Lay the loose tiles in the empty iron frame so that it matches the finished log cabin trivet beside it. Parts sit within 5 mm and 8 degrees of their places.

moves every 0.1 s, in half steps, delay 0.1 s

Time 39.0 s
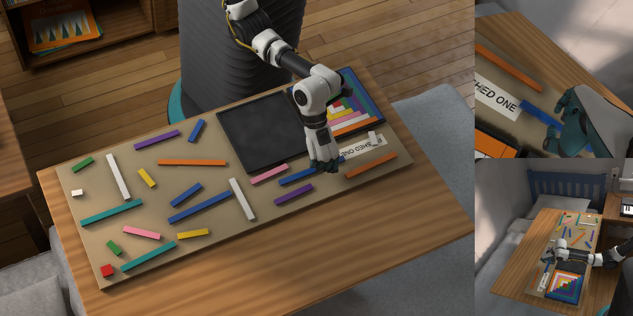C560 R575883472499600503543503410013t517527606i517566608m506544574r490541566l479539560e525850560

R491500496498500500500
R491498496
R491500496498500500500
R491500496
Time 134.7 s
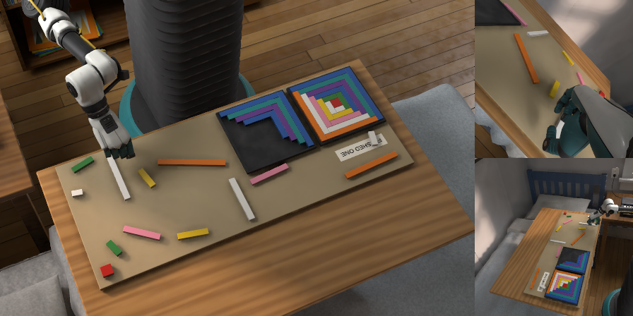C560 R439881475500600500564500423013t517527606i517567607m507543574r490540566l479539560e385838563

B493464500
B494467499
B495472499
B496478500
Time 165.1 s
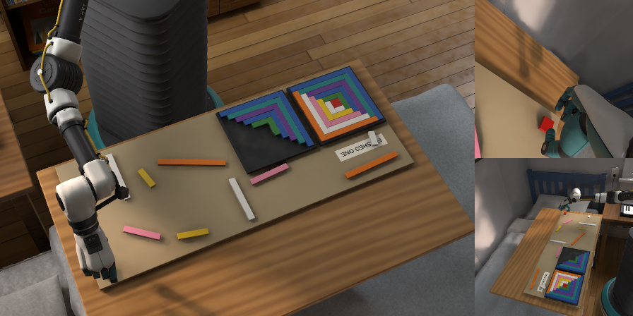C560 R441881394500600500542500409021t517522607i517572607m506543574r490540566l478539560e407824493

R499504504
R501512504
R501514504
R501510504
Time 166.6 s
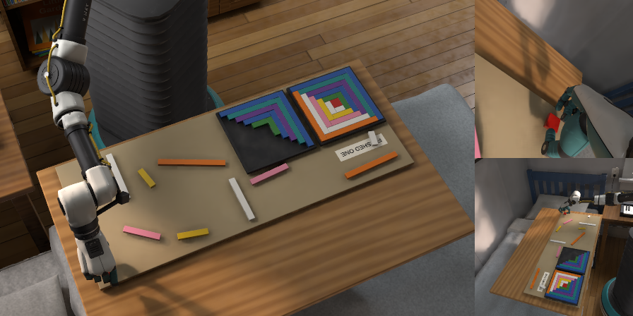C560 R441887394500600500542500409021t517522607i517572607m506543574r490540566l478539560e412826493

R499498504500500500500
hold
Rt500505499i500495500
hold
Ri500495501
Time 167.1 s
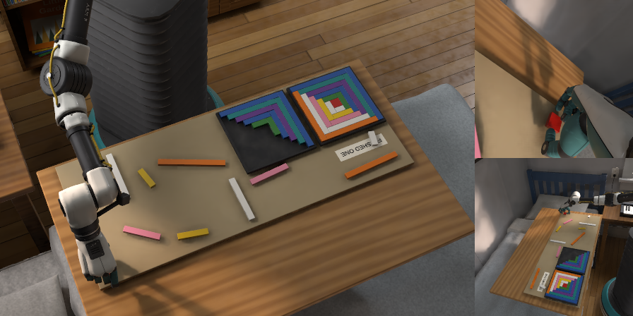C560 R441888394500600500542500409019t517523607i517571607m506543574r490540566l478539560e413827493

Ri501495500
Rt501501500i501495500
Ri500499500
Ri500498499m500500499
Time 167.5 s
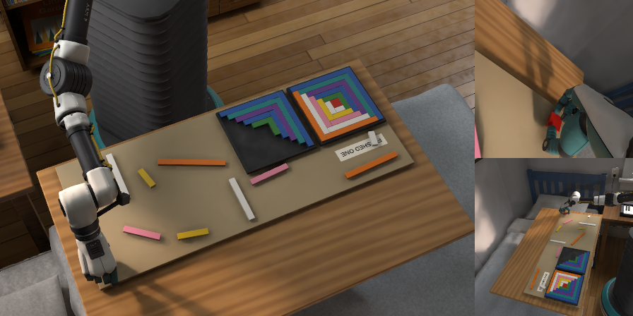C560 R441888394500600500542500409013t517526606i518565608m506543574r490540566l478539560e413827493

Rt500503499i501496498m500500497r500501498l501500498
Rt500504498i501494497r500500497
Rm500500497r500500497l501500497
Rt500506498i501492497m500500497r500500497
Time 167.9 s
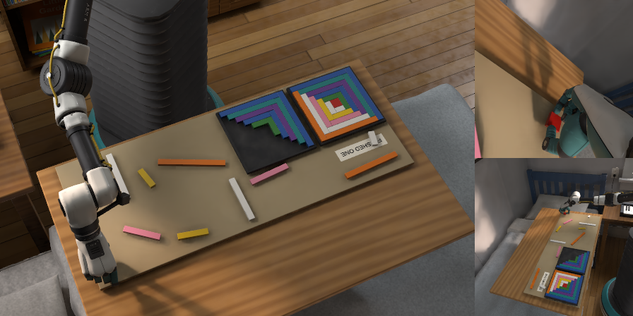C560 R441888394500600500542500409012t518527606i518565608m506543572r490540564l479539558e413827493

Rm500500497r500500497l501500497
Rm500500497r500500497
hold
R501492504m500500497r500501497l500500498
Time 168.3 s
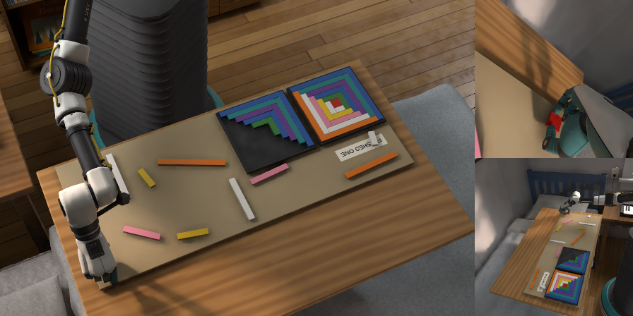C560 R441888394500600500542500409012t518527607i518565608m506543568r490540561l479539555e413827493

R500482506
R506468510500496500500m500500497r500501498l500501498
R512456519500492500500
R528456536500486500500m500501498r500501498l500501499
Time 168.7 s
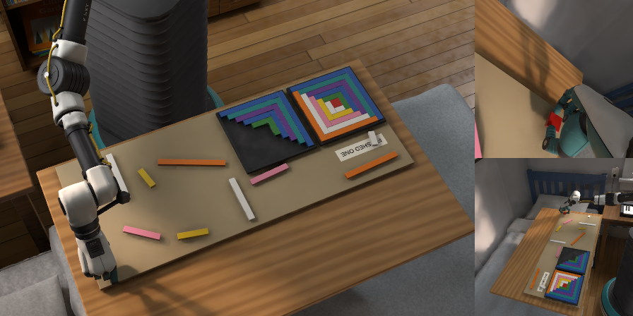C560 R441886394500600500543500410012t518527607i518565608m506543565r490541558l479540553e410826493

R544466556500480500500
R563478576500470500500
R580488592500462500500t499506496m500501500r499502499l500501499
R588494601500458498500
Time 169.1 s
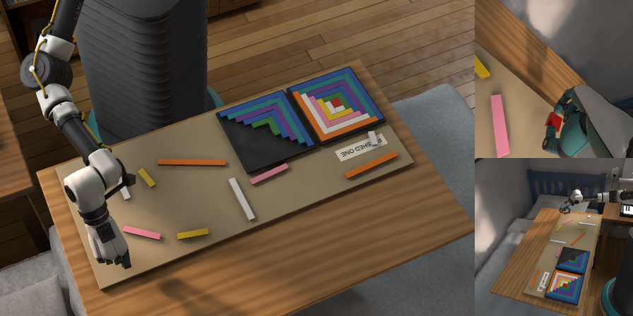C560 R449880403499600500554500416012t518527607i518565608m506544563r490542556l479541552e400824495

R593498606502458499500
R591496604502456499500
R593496604500456500500
R591498604500456500500
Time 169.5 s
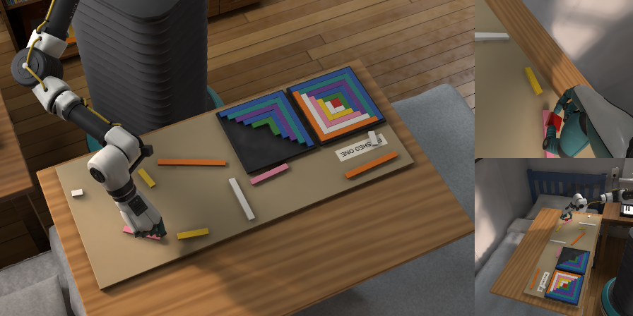C560 R466879422499600500575500434013t517527607i518565609m506545563r490543556l478542551e395825498

R591496604500458498500
R593496604502456499500
R593496604502456499500
R593496604500456500500
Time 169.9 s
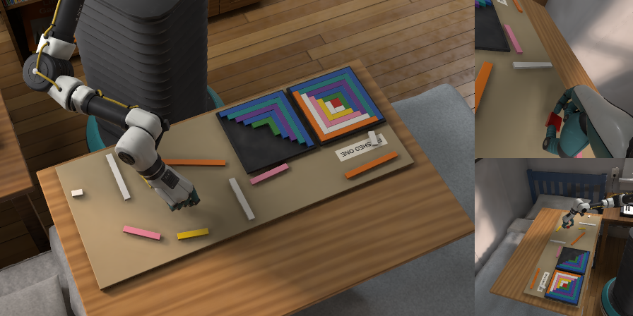C560 R484879441500600499591500458013t517527607i518565609m506545563r490543556l478542551e401834503

R591496604500456500500
R591496604500456500500
R591498604500456500500
R591498604500458500500
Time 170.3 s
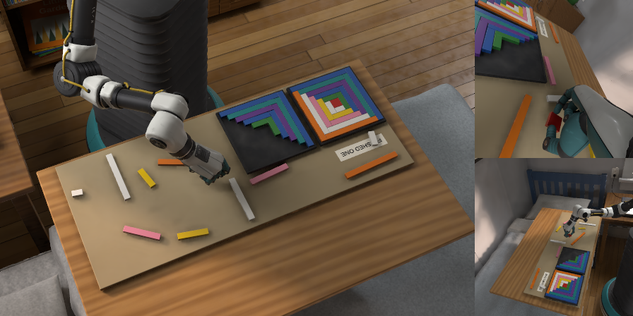C560 R502879461500600499599500486013t517527607i518565609m506545563r490543556l478542551e417847511

R591496604502458500500
R591496604502458500500
R591496604500456500500
R587498598500458500500
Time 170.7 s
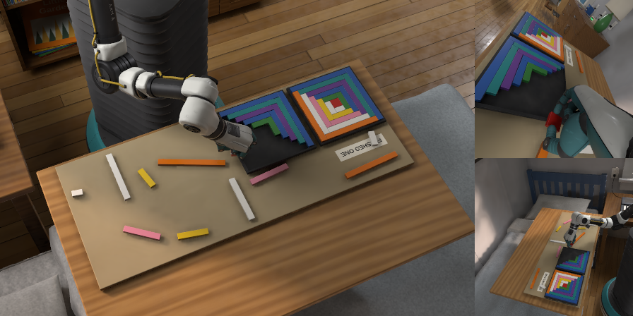C560 R519879480500600500599500515013t517527607i518565609m506545563r490543556l478542551e438855523

R575500587500464500500
R557504568500472500500
R539506549500480500500
R522504528500488500500
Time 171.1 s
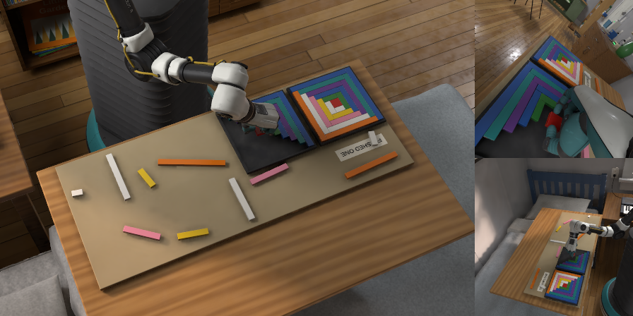C560 R535880497500600500592500538013t517527607i518565609m506545563r490543556l478542551e457855535

hold
hold
hold
hold
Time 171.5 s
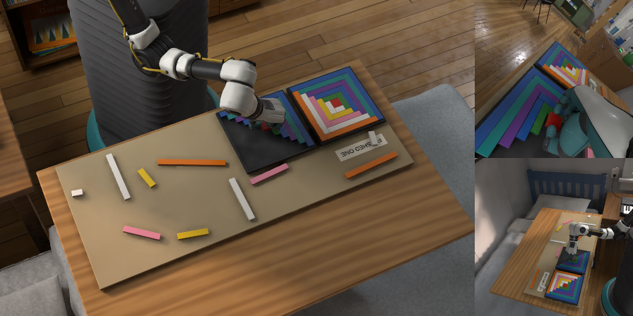C560 R537881500500600500590500543013t517527607i518565609m506545563r490543556l478542551e460854537

hold
hold
R498498501
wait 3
R500504500500502500500
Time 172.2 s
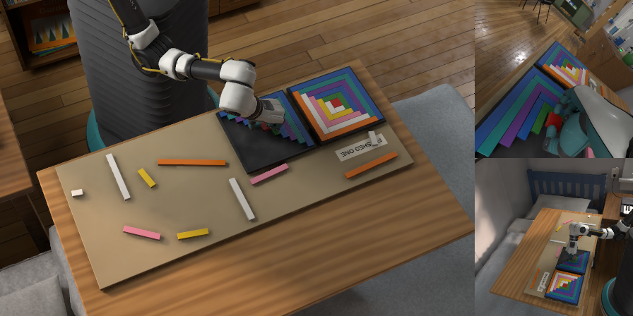C560 R537881500500600500590500543013t517527607i518565609m506545563r490543556l478542551e460855537

R502510500500504500500
R502514500
R501512502
R500510502
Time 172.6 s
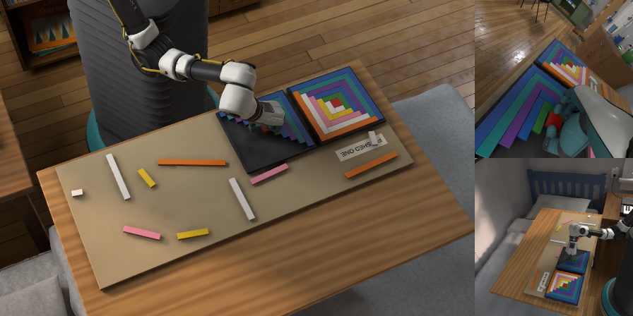C560 R537884499500600500591500542013t517527607i518565609m506545563r490543556l478542551e460855537

R499506504
hold
R500498506t500504498i501494498
Rt500502499i500498499
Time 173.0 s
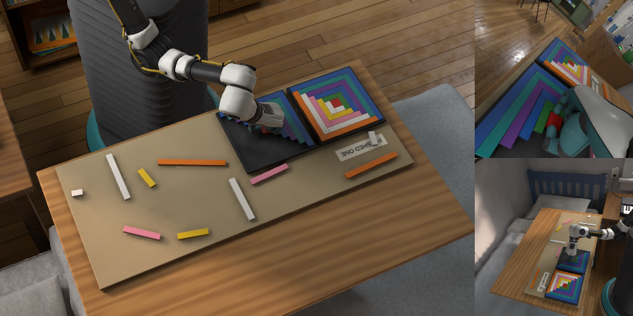C560 R537885500500600500591500542013t517527607i518565609m506545563r490543556l478542551e459855538

Rt500499500i500501500
Rt500496500i500503500
Rt499494501i499506500
Rt500495500i499508500m500499505r500498504l500499504
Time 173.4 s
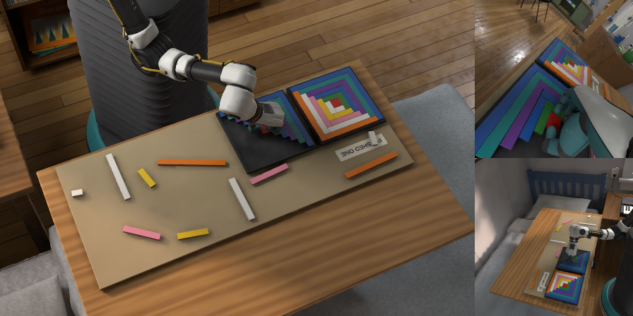C560 R538885500500600500591500542016t517525607i518567608m506545563r490543556l478542551e460855538

Rt500498499i499507499m500500506r500499504l500499503
Rt500500499i499505499m500500506r500498507l501498506
Ri500501500m500500506r500500504l500500503
Ri500498500m500499505r500501503l500500503
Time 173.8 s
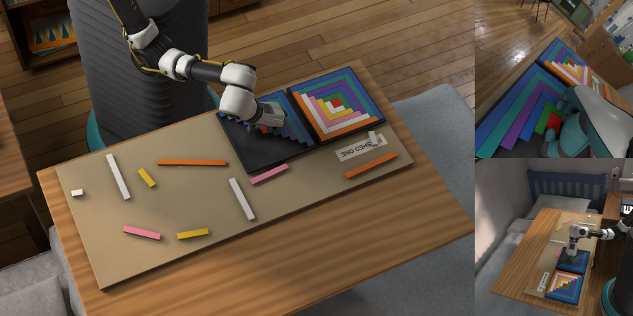C560 R538885500500600500591500542023t517522606i516575607m506545570r490541562l478540556e460855538

Rr500500502
Ri500498500l501500502
hold
Rr500499501
R500492502t501504500i501495500r500499502l500499501
R496484499500502500500
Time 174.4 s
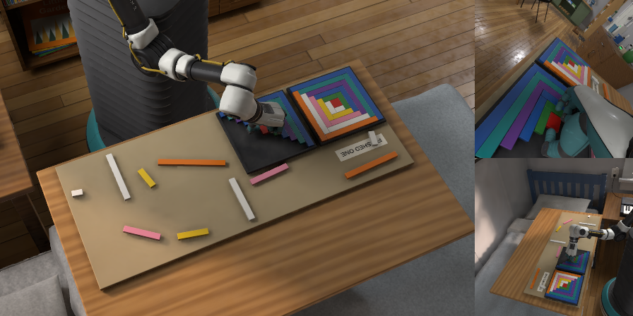C560 R538885500500600500591500542021t517522606i517572608m506544574r490541565l479540559e460855538

R485474488500510500500t500504500
R466468471500522500500i500498500
R441470448500538500500t500498500
R419476428500554500500t500501499i500496499m500500499r500500498l501500498
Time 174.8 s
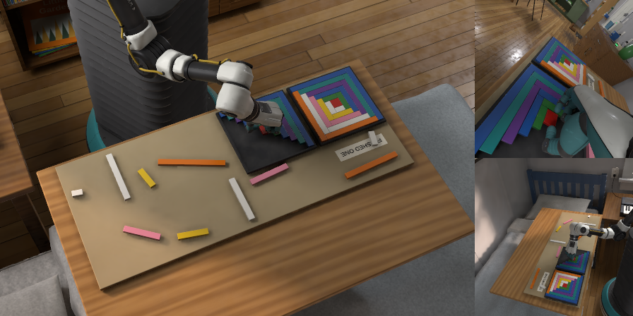C560 R535882497500600500593500536014t517526606i518567608m506544574r490540566l478539560e457856536

R404484414500564500500t500499500i500499500m500500501r500500499l501500500
R401492409500566500500t500503499i500497499m500500499r500500499l500500499
R401496409498566500500t500501501i500502501m500500501r500500501l500500501
R401498409498566500500
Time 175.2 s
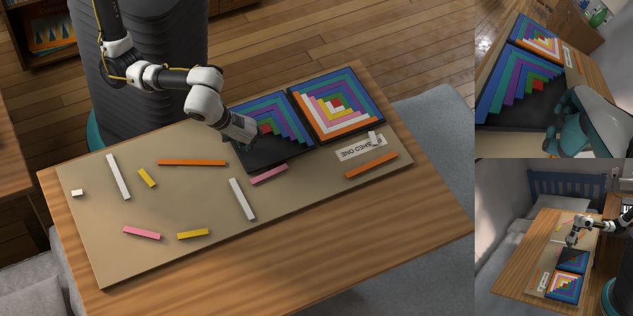C560 R518879482500600500600500498013t517526606i518565607m506543574r490540565l479539559e436857527

R401496411500568500500
R401496409500568500500
R401496409500568502500
R401498409500566502500
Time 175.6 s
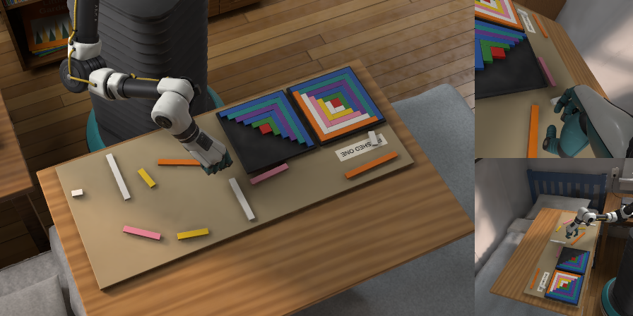C560 R499879464500600500589500454013t517527607i518567608m506543574r490540566l479539560e413851517

R413502420500560500500
R433508438498546500500
R458510463498530500500
R481504485
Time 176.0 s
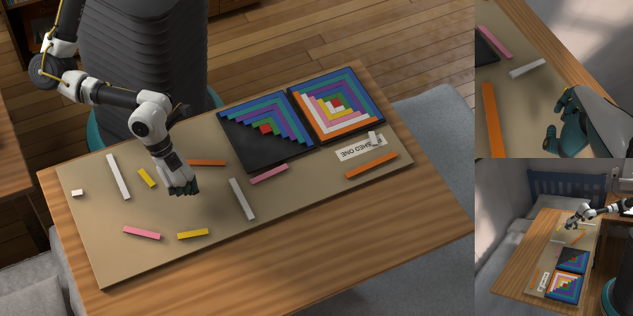C560 R482879448500600500565500424013t517527607i518567608m506543574r490540566l479539560e399841510

R495500497
hold
hold
hold
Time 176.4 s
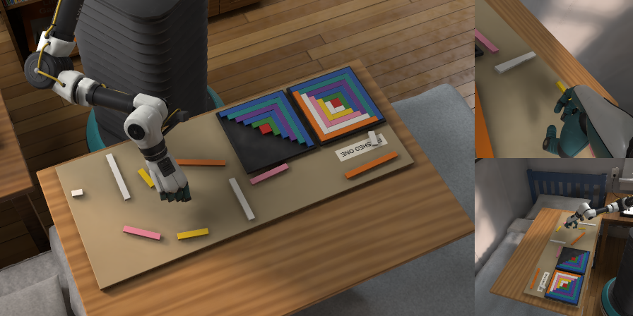C560 R479881446500600500560500420013t517527607i518567608m506543574r490540566l479539560e397840510

B500500499
R501496502500502500500 B500500491
B500500477
B500500460
B500500446
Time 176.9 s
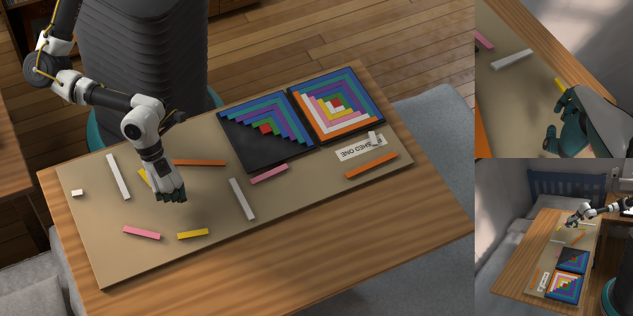C560 R475881445500600500557500418013t517527607i518567608m506543574r490540566l479539560e395840512

B500501435
B500501428
B500501428
B500500432
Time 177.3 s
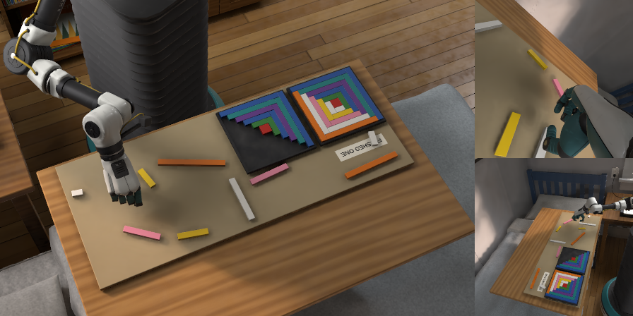C560 R447881443500600500542500409013t517527607i518567608m506543574r490540566l479539560e380840523

B500500440
B500500453
B500501469
B500500486
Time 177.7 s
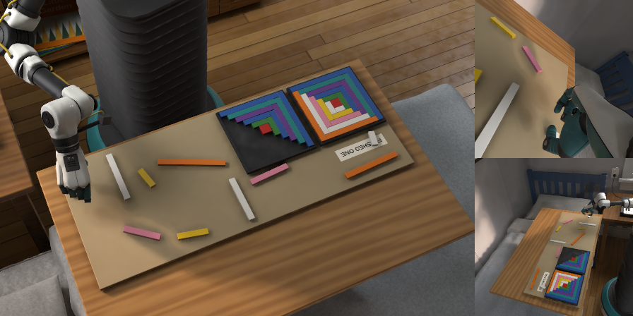C560 R419880445500600500526500403013t517527607i518567608m506543574r490540566l479539560e367840535

hold
hold
R500498500
hold
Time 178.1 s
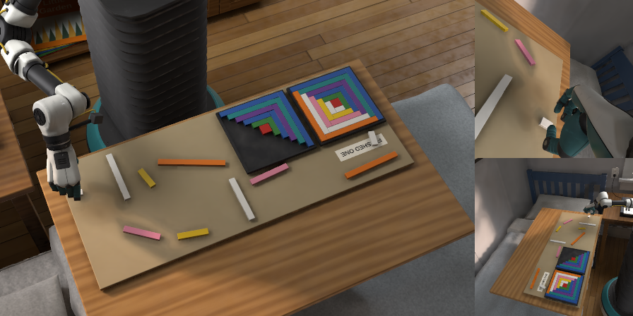C560 R416880446500600500524500403013t517527607i518567608m506543574r490540566l479539560e366840537

hold
R503506503
R504514501
R506516501
R504512501
